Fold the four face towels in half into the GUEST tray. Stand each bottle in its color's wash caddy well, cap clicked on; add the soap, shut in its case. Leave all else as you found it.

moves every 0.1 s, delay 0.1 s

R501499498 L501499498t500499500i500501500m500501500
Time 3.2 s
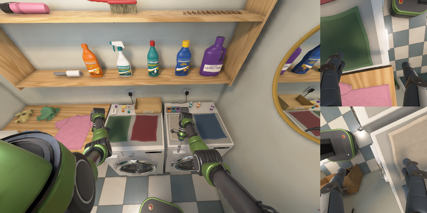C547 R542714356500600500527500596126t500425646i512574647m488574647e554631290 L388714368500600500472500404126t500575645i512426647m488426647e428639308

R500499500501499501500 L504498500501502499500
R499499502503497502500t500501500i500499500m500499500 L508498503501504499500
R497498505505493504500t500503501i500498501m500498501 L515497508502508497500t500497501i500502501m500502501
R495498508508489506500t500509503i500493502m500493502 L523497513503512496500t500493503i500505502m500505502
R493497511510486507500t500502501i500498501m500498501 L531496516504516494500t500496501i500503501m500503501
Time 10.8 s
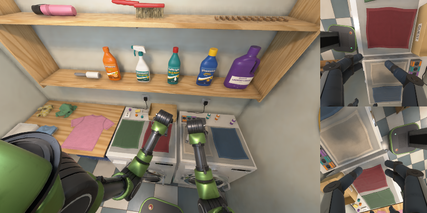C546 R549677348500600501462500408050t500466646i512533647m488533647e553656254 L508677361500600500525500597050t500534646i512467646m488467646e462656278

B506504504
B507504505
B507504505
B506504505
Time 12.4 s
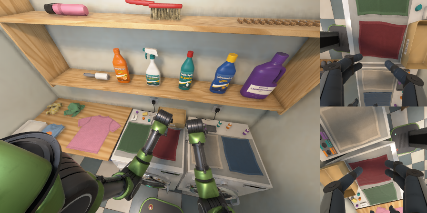C547 R547677349500600500461500408050t500466646i512533647m488533647e551655254 L507676362500600500525500597050t500534646i512467646m488467646e461655278

B508505507
B508504507
B507504506
B506504505
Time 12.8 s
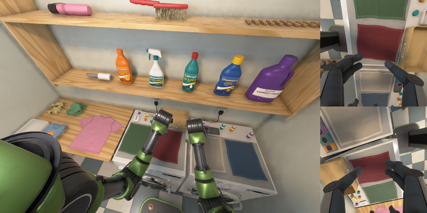C547 R549678348500600500462500408050t500466646i512533647m488533647e553656253 L508678362500600500525500597050t500534646i512467646m488467646e463657277

B505504504
B505503504
B504503504
B503502503
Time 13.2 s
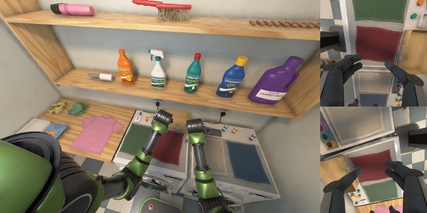C547 R551678348500600500461500408050t500466646i512533647m488533647e555656253 L510678362500600500525500597050t500534646i512467646m488467646e465656277

B503501502
hold
hold
B500501500
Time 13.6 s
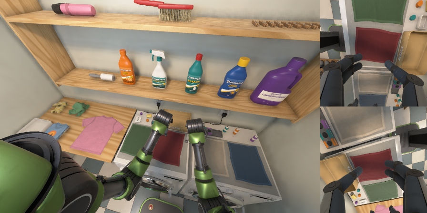C547 R550679349500600500460500408050t500466646i512533647m488533647e553657253 L510679363500600500526500596050t500534646i512467646m488467646e463657278

hold
B501501501
B502501502
B503502502
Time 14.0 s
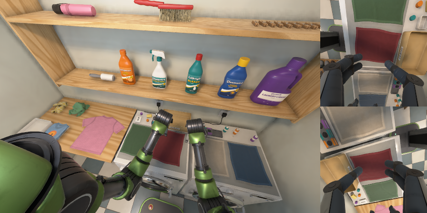C547 R551678348500600500461500408050t500466646i512533647m488533647e554656254 L510677362500600500525500597050t500534646i512467646m488467646e465656277

B503502502
B503502503
B503502503
B504502503
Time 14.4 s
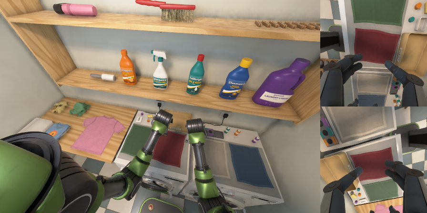C547 R551677348500600500461500408050t500466646i512533647m488533647e554655253 L510677362500600500525500597050t500534646i512467646m488467646e465655277

B504502503
B505502504
B505503504
B505503504
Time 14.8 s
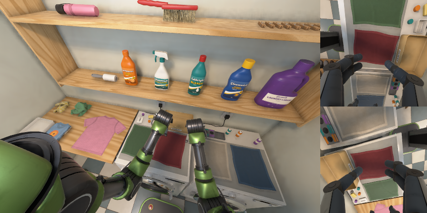C546 R547676350500600500461500408050t500466646i512533647m488533647e551654254 L507676363500600500525500597050t500534646i512467646m488467646e461655278

B504503504
B499500500
B494498495
B489496491
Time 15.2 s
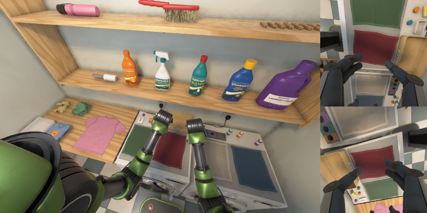C546 R548677348500600500461500408050t500466646i512533647m488533647e551654253 L508676362500600500525500597050t500534646i512467646m488467646e461655278

hold
hold
hold
hold
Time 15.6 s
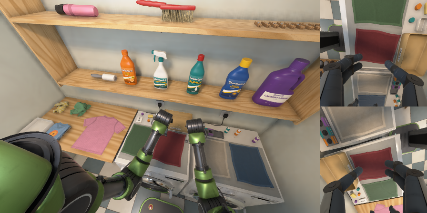C546 R550679349500600500460500408050t500466646i512533647m488533647e552657255 L510679363500600500526500596050t500534646i512467646m488467646e463658280

hold
hold
hold
hold
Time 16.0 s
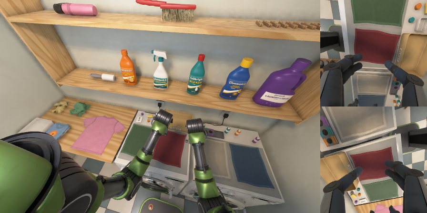C547 R551677348500600500461500408050t500466646i512533647m488533647e554655252 L511677361500600500525500597050t500534646i512467646m488467646e465655276

hold
hold
hold
hold
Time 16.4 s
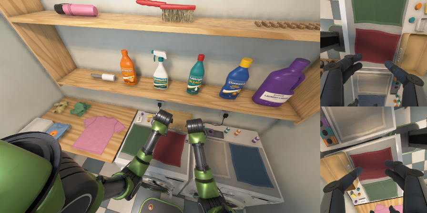C547 R551677348500600500461500408050t500466646i512533647m488533647e554655253 L511677362500600500525500597050t500534646i512467646m488467646e465655278

hold
hold
hold
hold
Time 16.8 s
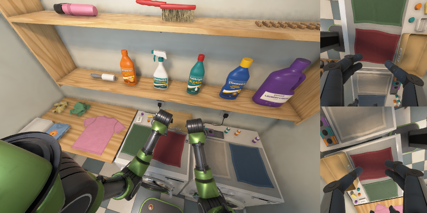C547 R551677348500600500461500408050t500466646i512533647m488533647e554655253 L511677362500600500525500597050t500534646i512467646m488467646e465655277

B498499498
B496497496
B495497496
B500500500
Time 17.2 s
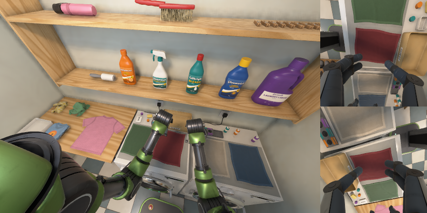C547 R552677347500600500461500408050t500466646i512533647m488533647e555655252 L511677361500600500525500597050t500534646i512467646m488467646e465655276

R500501498 L500500498
R499505501e500504502 L499505501e501504501
R498511503e500510501 L498512503e501510501
R500515499e500517501 L499516499e501517501
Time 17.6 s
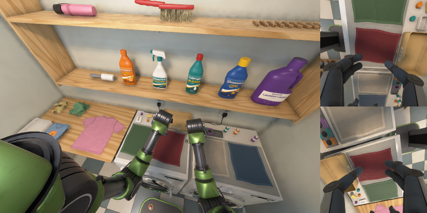C546 R550680349500600500460500408050t500466646i512533647m488533647e552657254 L510680364500600500526500597050t500534646i512467646m488467646e463657279

R500520497e500522501 L500520497e500522501
R501526496e500525500 L501525496e500525500
R500531498e500526499 L501531498e500526499
R500530499e500526500 L500530499e500526500
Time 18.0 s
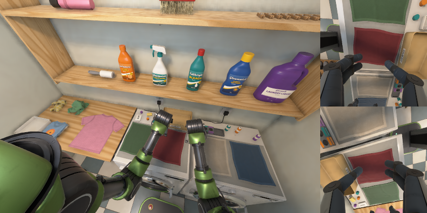C546 R549681348500600500461500408050t500466646i512533647m488533647e552658253 L509680362500600500526500597050t500534646i512467646m488467646e462658278

R500527500e500526501 L499528500e500526501
R500526500e500526501 L499527500e500526501
R500525499e500526501 L500525499e501526501
R499525499e500526501 L500525498e501526501
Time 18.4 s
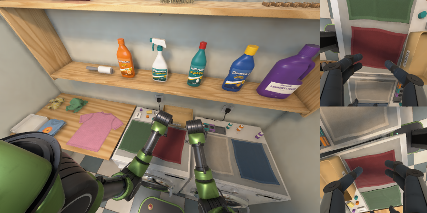C547 R550685345500600500461500408050t500466646i512533647m488533647e553662249 L510685359500600500525500597050t500534646i512467646m488467646e463662274

R500525499e500526501 L500525498e501526501
R500525499e500526502 L500525499e501526501
R500526499e500526501 L500526499e501526501
R500525499e500526501 L500525499e501526501
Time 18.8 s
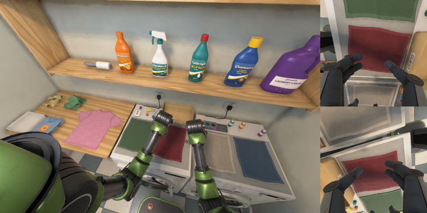C546 R552681351500600500462500407050t500466646i512533647m488533647e557657255 L512680364500600500524500597050t500534646i512467646m488467646e467657278

R499525499e500526501 L500525499e500526501
R500525499e500526501 L499525499e500526501
R500526499e500526501 L499526499e500526501
R500526499e500526501 L500526499e500526501
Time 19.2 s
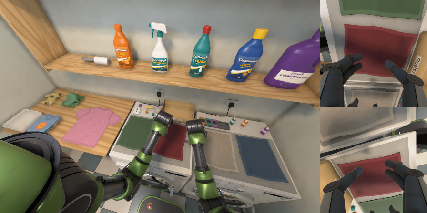C546 R549681354500600500461500408050t500466646i512533647m488533647e553656258 L509681368500600500525500597050t500534646i512467646m488467646e463657283

R500526499e500526501 L500526499e501526501
R500524499e500526501 L500524499e501526501
R500524499e500526501 L500524499e501526501
R499525499e500526501 L500525499e501526501
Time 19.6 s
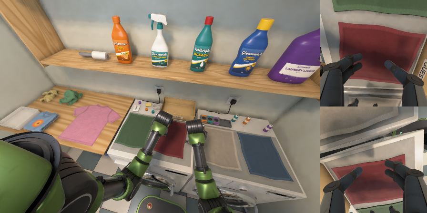C547 R553682348500600500461500408050t500466646i512533647m488533647e556657252 L512682362500600500525500597050t500534646i512467646m488467646e466658277

R499525499e500526501 L500525499e501526501
R500525499e500526501 L500525499e500526501
R500523499e500526502 L500523499e501526502
R500520499e500525503 L500520499e502525503
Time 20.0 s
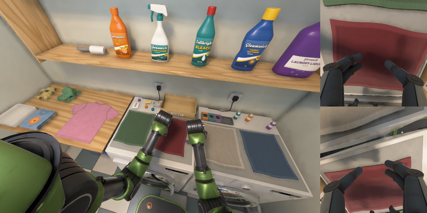C547 R550681351500600500461500408050t500466646i512533647m488533647e553657255 L510681364500600500526500597050t500534646i512467646m488467646e463658280

R500514499e500519503 L500514499e502519503
R500508499e500511502 Le501511502
L500502499
hold
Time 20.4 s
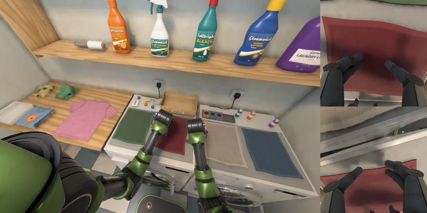C546 R549678347500600500460500408050t500466646i512533647m488533647e552656252 L509678361500600500526500597050t500534646i512467646m488467646e462657277

hold
R497500502 L497501502
R494500506 L494501505
R490500511500499500500 L489501509500499500500
R487501515500498500500 L487501512
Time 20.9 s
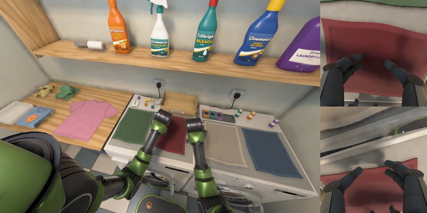C547 R549681349500600500461500408050t500466646i512533647m488533647e552658254 L508681363500600500526500597050t500534646i512467646m488467646e463659278

R486502516 L485501513500498500500
R486502516501498500500 L485502513501498500500
R488502514501498500500 L486503511
R490503512 L489504509501498500500
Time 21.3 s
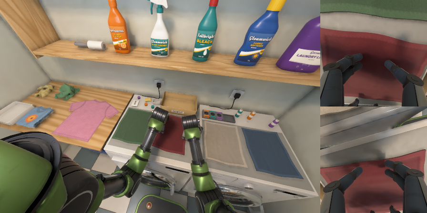C546 R543679354500600500463500407050t500466646i512533647m488533647e550654258 L503679367500600500524500597050t500534646i512467646m488467646e462656279

R493504508500498500500 L492504507
R495504506 L495504505500498500500
R497505502 L497505502
R499505501 L499505500
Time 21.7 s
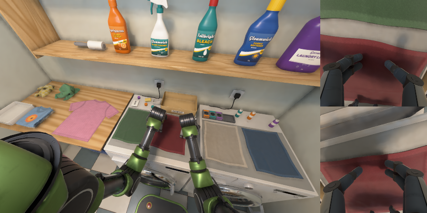C547 R542683358500600500465500406050t500466646i512533647m488533647e550655261 L501683370500600500522500598050t500534646i512467646m488467646e462658280

R500506499 L500506499
R500506499 L500506499
R500506499 L500506499
R500504499 L500504499
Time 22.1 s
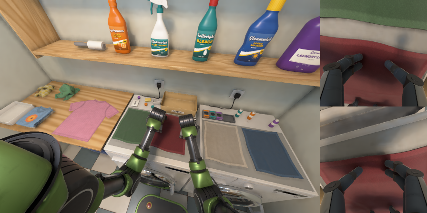C547 R541685358500600500465500406050t500466646i512533647m488533647e550656261 L501685370500600500521500598050t500534646i512467646m488467646e462659280

hold
hold
R500500499
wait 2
R500501499 L500501499
L500502499
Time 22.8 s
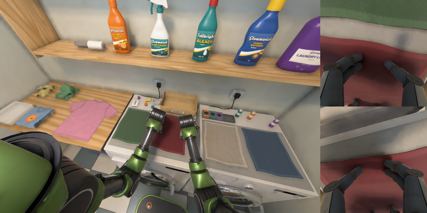C547 R541686358500600500465500406050t500466646i512533647m488533647e550656260 L501686370500600500521500598050t500534646i512467646m488467646e461659279

R500502499 L500502499
R501502499 L500502499
hold
R500502500 L500502500i500500501m500500501
hold
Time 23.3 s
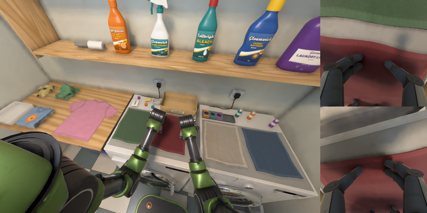C547 R541686358500600500465500406050t500466646i512533647m488533647e550656261 L501686370500600500521500598050t500534646i512467646m488467646e461659279

hold
L500502499
Rt500503500i500497500m500497500 Lt500499500i500501500
R500502499t500509498i500493499m500493499 Lt500492498i500506499m500506499
Rt500517495i500487497m500487497 Lt500484496i500512497m500512497
Rt500523493i500482496m500482496 Lt500479494i500517496m500517496
Rt500515496i500486497m500485497 Lt500486496i500514497m500514497
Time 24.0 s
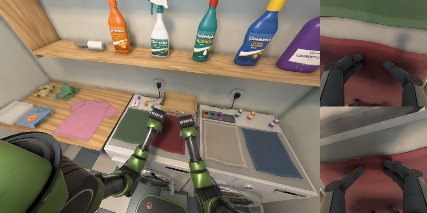C547 R541687359500600500465500406040t500473644i512530646m488531646e550656261 L501687371500600500521500598042t500528644i512469646m488469646e461659280

Rt500507499i500492499m500491499 Lt500492499i500510499m500510499
Rt500499503i500497501m500496501 Lt500499502i500504501m500504501
Rt500497503i500499501m500499501 Lt500502502i500502501m500502501
Rt500493503i500503502m500502501 Lt500506502i500498501m500498501
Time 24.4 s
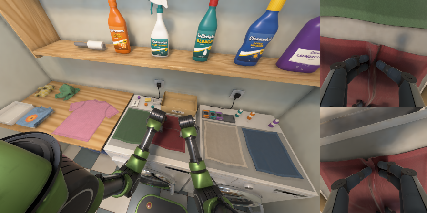C547 R541687358500600500465500406014t500487641i512517644m488518644e550656260 L501687370500600500521500598015t500514641i512482644m488481644e461659279

Rt500489503i500507502m500506502 Lt500510503i500494502m500494502
Rt500489503i500508502m500508502 Lt500511503i500492502m500493502
Rt500490502i500509502m500508502 Lt500510503i500492502m500492502
Rt500491502i500508502m500508502 Lt500508502i500492502m500492502
